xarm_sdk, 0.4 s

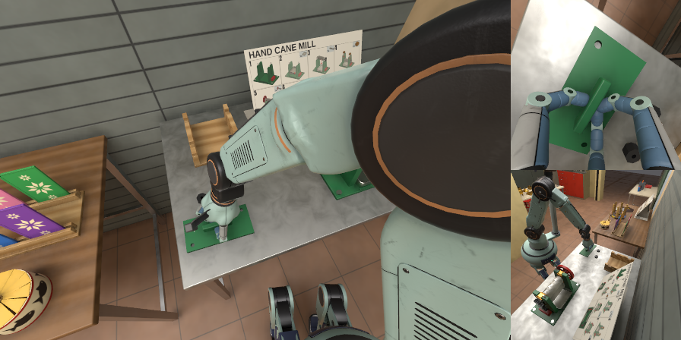R 291 305 12, -6 25 -97, 96 26 1, 9, tips 0 -19 133, 3 7 131, -8 7 130. Base. Camera 64 207 593, 57 -3 -82, -5 -100 0
arm.set_servo_cartesian([291.0, 305.2, 12.0, 179.6, -15.0, 105.4])
arm.set_gripper_position(51)
arm.move_thumb(0.0, -18.6, 132.6)
arm.move_index(3.3, 6.7, 131.0)
arm.move_middle(-8.3, 6.8, 130.3)
base.move(0.0, 0.0, 0.0)

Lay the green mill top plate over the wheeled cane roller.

arm.set_servo_cartesian([292.8, 299.5, 70.2, 179.8, -15.3, 102.2])
arm.set_gripper_position(0)
arm.move_thumb(0.0, -0.2, 119.3)
arm.move_index(-14.4, -8.7, 110.6)
arm.move_middle(8.5, -5.3, 112.9)
base.move(0.1, 0.0, 0.0)
